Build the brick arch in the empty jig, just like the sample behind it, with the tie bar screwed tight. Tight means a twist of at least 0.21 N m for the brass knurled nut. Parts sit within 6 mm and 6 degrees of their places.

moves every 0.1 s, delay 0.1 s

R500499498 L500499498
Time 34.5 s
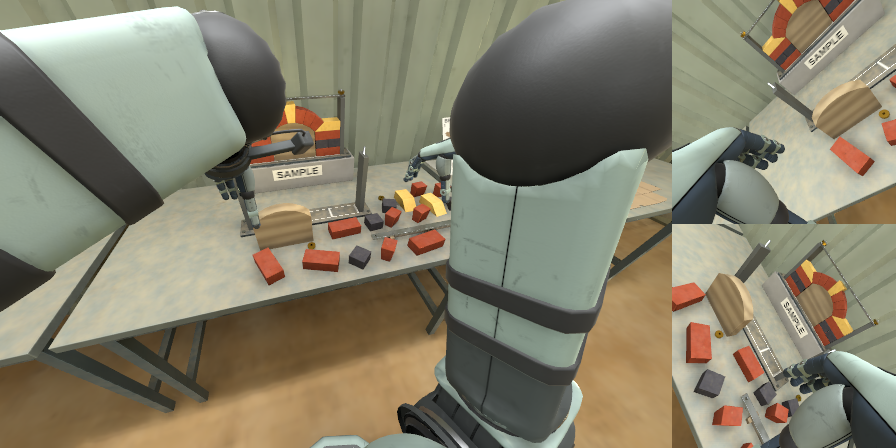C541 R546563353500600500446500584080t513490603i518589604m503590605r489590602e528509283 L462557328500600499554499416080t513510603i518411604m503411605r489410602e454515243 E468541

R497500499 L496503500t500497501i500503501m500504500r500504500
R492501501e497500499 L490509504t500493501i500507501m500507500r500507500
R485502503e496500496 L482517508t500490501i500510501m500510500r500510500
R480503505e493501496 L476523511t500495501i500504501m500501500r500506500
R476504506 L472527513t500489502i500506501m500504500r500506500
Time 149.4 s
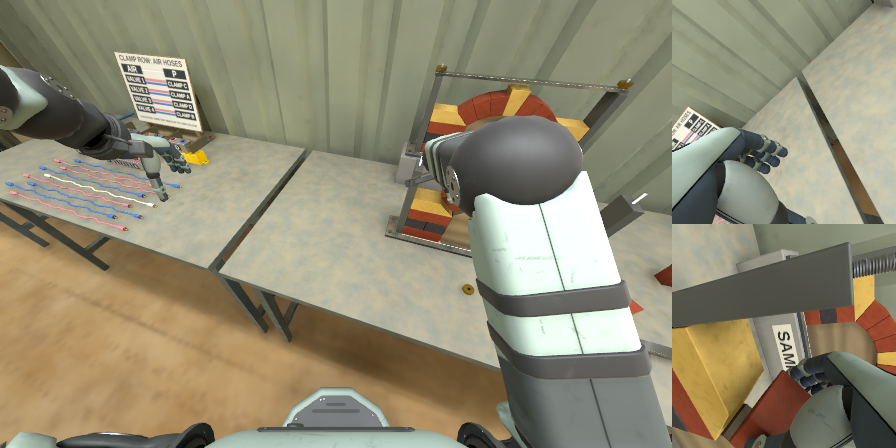C548 R579604373545588486530500595052t513507605i518572605m503572605r490571602e537530291 L420570341499600499499499400074t513504605i518417606m503417606r490417602e399522251 E500548

R504510498498501496500e501509508
R504511499e503509508
R504511499499500498500t500519498i500490499m500494499r500497500e503508506
R503508498t500507500i500497500m500498500r500499500
R501504498t500499500i500501500m500501500r500501500
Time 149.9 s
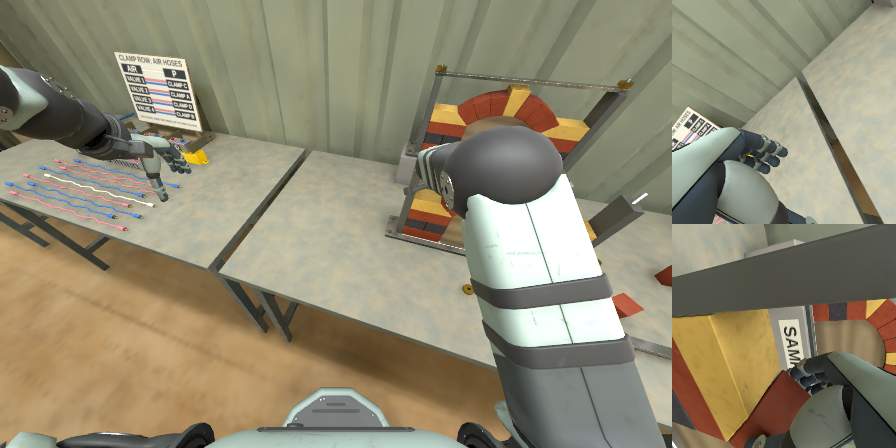C548 R581609372549586483531501595053t512506605i518572605m503572605r490571602e537534294 L420570341499600499499499400074t513504605i518417606m503417606r490417602e399522251 E500548

hold
Rt501500500i500501500m500501500r500501500
Rt501500500i500501500m500501500r500501500
Rt501498500i500503500m500503500r500503500
Rt501493500i500507500m500506500r500506500
Rt500490500i500509500m500509500r500509500
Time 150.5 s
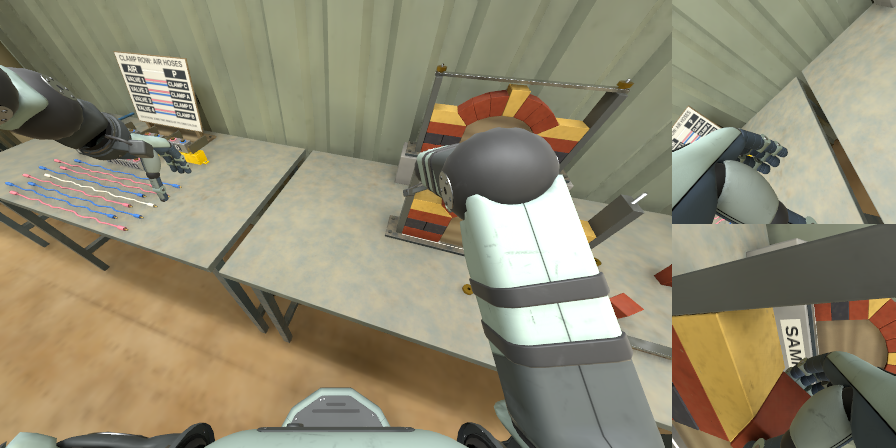C548 R580610372549586483531501595061t513502605i518576605m503576605r490575602e538534295 L420570341499600499499499400074t513504605i518417606m503417606r490417602e399522251 E500548

Rt500493500
hold
R501499499r500502500
R498491499t500501500
R496480499
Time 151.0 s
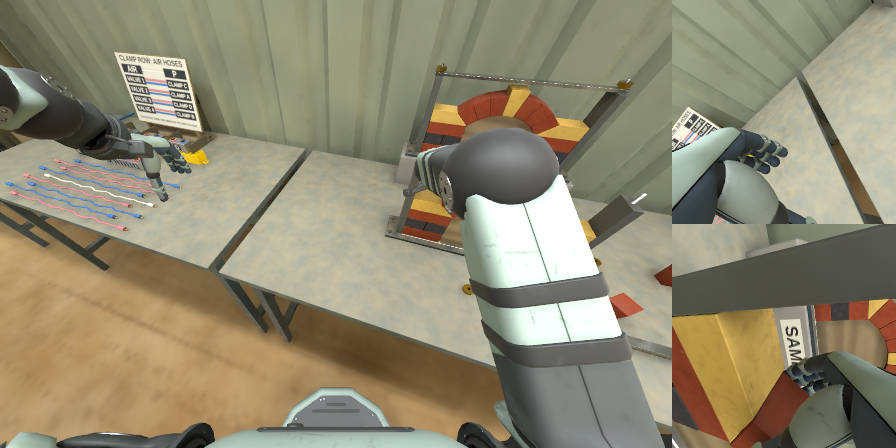C548 R580609372549586483531501595075t513495605i518583605m503583605r490583602e537533294 L420570341499600499499499400074t513504605i518417606m503417606r490417602e399522251 E500548

R497471492501498501500
R502466482501495502500
R510470467501491504500
R517479455501489505500
R518496451501488505500
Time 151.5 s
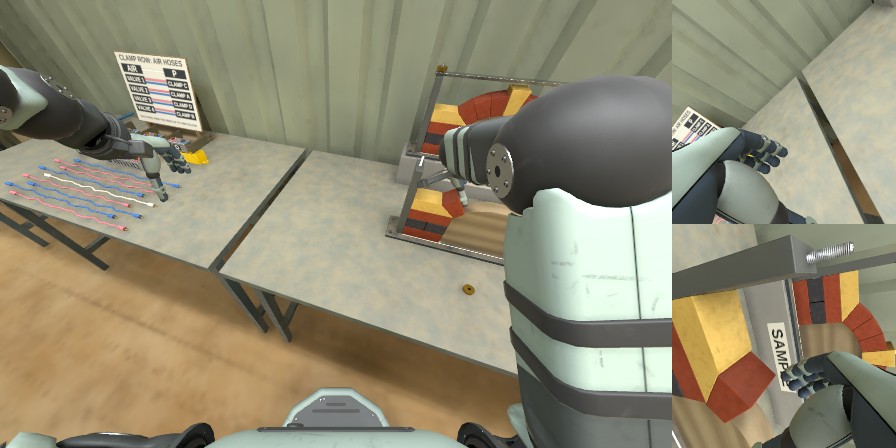C548 R583594360547588491519500598074t513496605i518583605m503583605r490583602e541517278 L420570341499600499499499400074t513504605i518417606m503417606r490417602e399522251 E500548

R515515454501487505500
R517529462500487506500
R522537470500488506500
R526540474500488506500
R526537477500489505500
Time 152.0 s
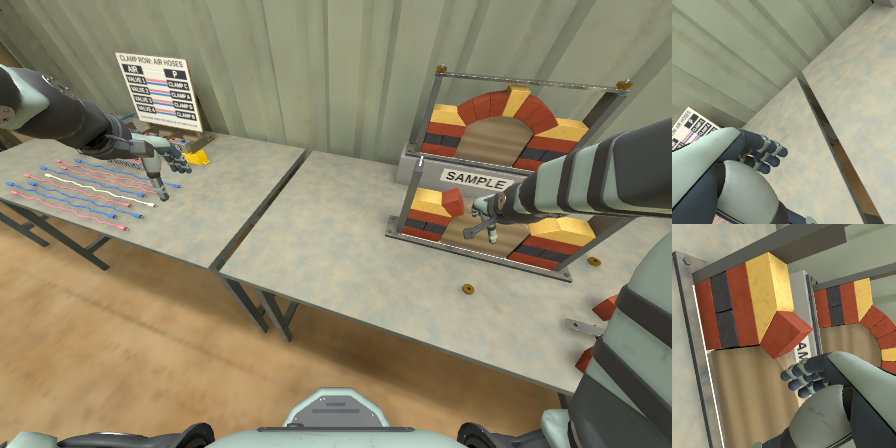C548 R593609341538592502494500600074t513496605i518583605m503583605r490583602e561512272 L420570342499600499499499400074t513504605i518417606m503417606r490417602e399522252 E500548

R522530480500492504500
R516522484499495502500
R508511491499497501500
R502503497
hold
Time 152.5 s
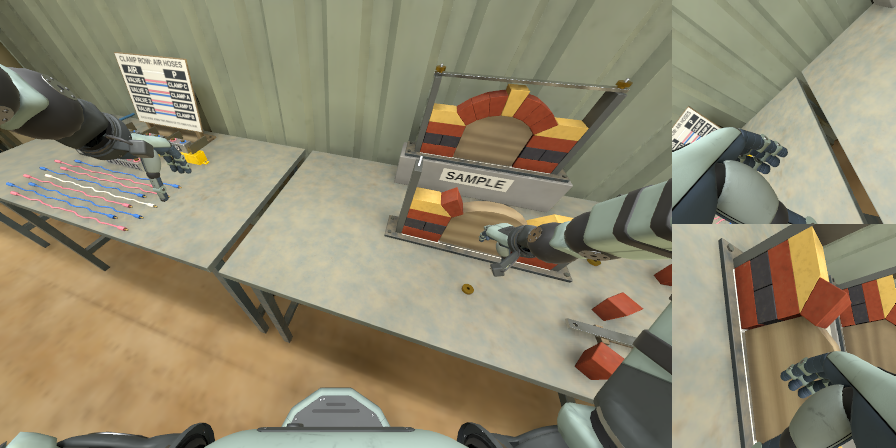C548 R600619335534594505485500599074t513496605i518583605m503583605r490583602e575516272 L419570341499600499499499400074t513504605i518417606m503417606r490417602e398522252 E500548

hold
hold
hold
hold
R500499500
hold
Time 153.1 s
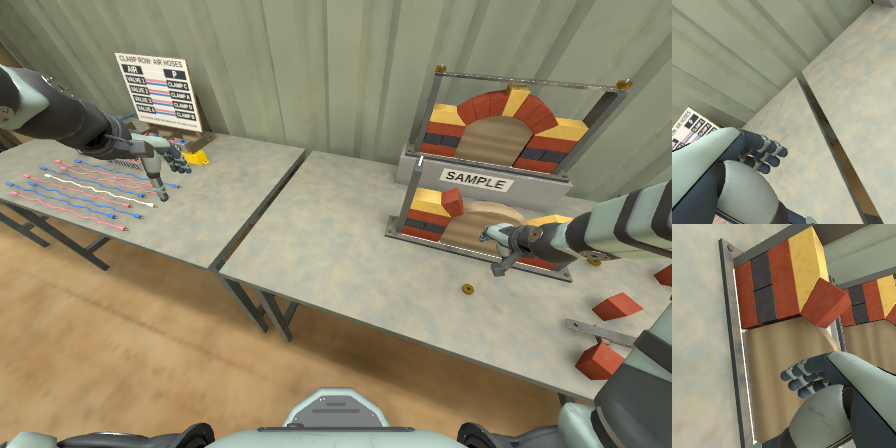C548 R600619335534594505485500599074t513496605i518583605m503583605r490583602e575516272 L419570341499600499499499400074t513504605i518417606m503417606r490417602e398522252 E500548

hold
hold
B500498498
B502491490
B503481479
B505471468
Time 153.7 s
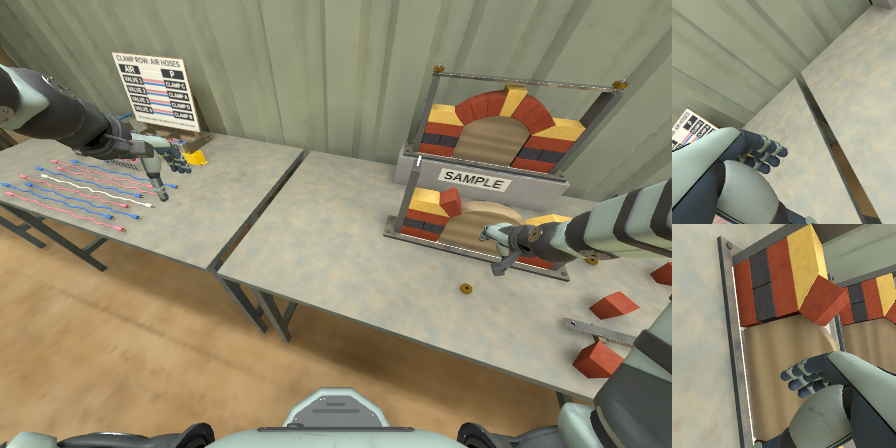C548 R601618335535594505485500599074t513496605i518583605m503583605r490583602e577516273 L420571342500600499499499400074t513504605i518417606m503417606r490417602e401522252 E500548

B506462458
B507453448
B507446440
B508443436
B508439432
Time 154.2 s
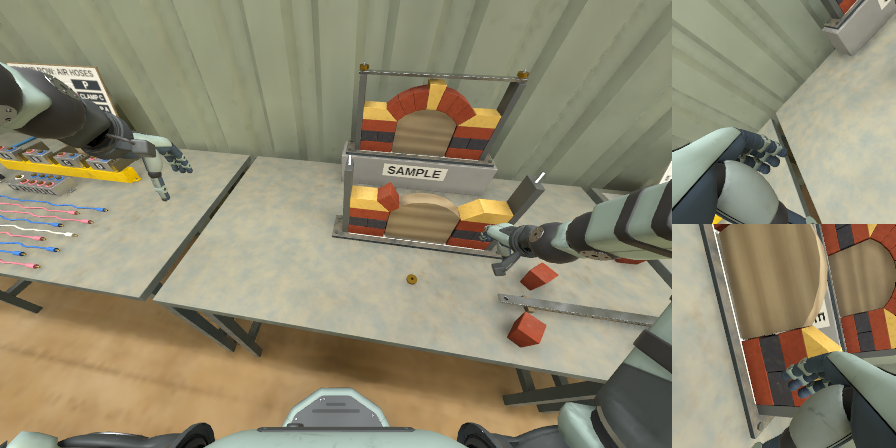C548 R601619335534594505485500599074t513496605i518583605m503583605r490583602e580516271 L420570341499600499499499400074t513504605i518417606m503417606r490417602e403522254 E500548

B508437430
B507437430
B507440433
B507443437
B507450444
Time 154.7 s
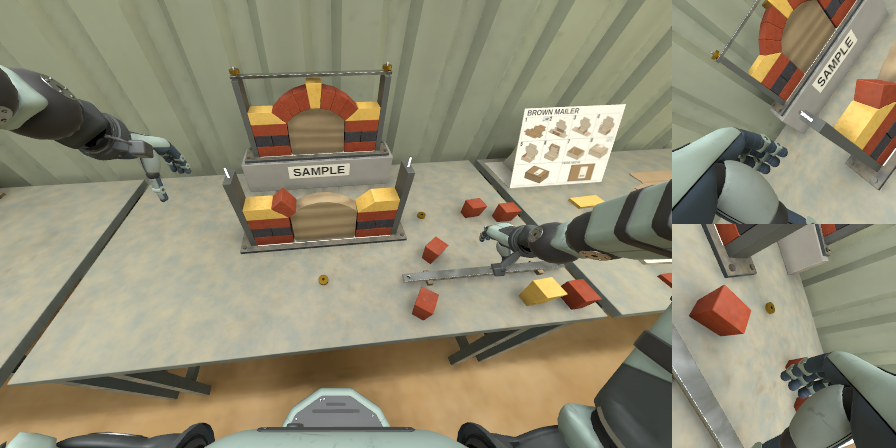C548 R600619335534594505485500599074t513496605i518583605m503583605r490583602e578515270 L419570341499600499499499400074t513504605i518417606m503417606r490417602e401522253 E500548

B506457452
B505466461
B504475471
B503484482
hold
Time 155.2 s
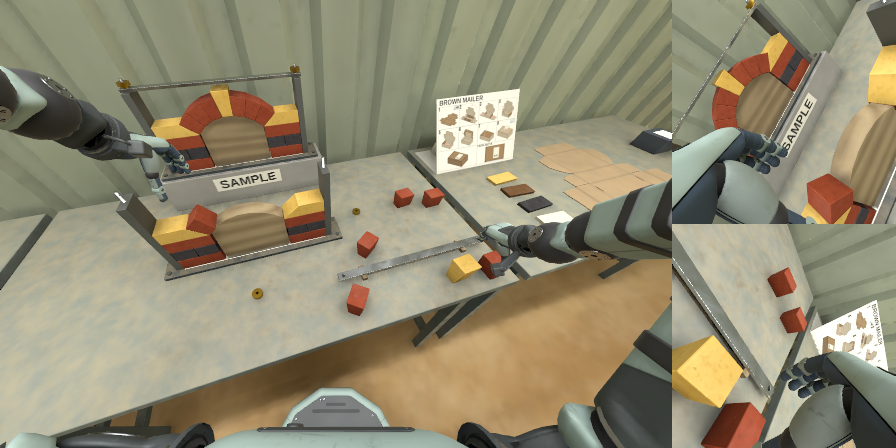C548 R599619335533594505485500599074t513496605i518583605m503583605r490583602e574515272 L419570341499600499499499400074t513504605i518417606m503417606r490417602e398522252 E500548

hold
hold
R499499499
hold
hold
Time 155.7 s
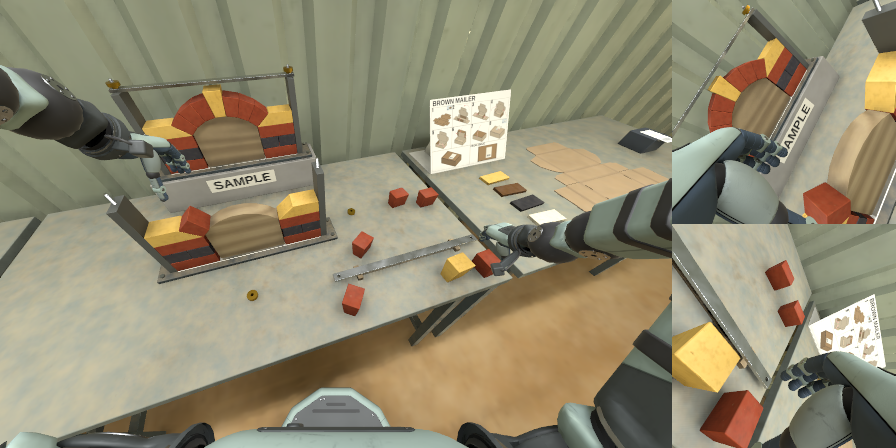C548 R600619335534594505485500599074t513496605i518583605m503583605r490583602e575516273 L420570341499600499499499400074t513504605i518417606m503417606r490417602e399522252 E500548

hold
hold
hold
R501500500500499500500 L508504500500502500500e499503507
R503502501500498501500 L519510501500503501500e498506513
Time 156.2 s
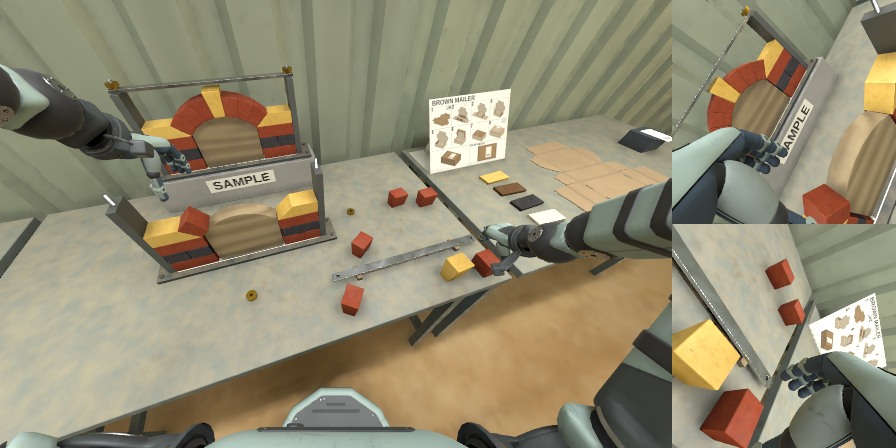C548 R600619335534594505485500599074t513496605i518583605m503583605r490583602e575516273 L420570342499600499499499400074t513504605i518417606m503417606r490417602e398523253 E500548

R505504502500497502500 L529515503500505502500e499508519
R506504502500496502500 L537519503500506503500e501509524
R507503503500495502500 L542522504501507503500e507505525
R507504503500495502500 L544523504501508503500e514499524
R507504503500495502500 L546524503501508503500
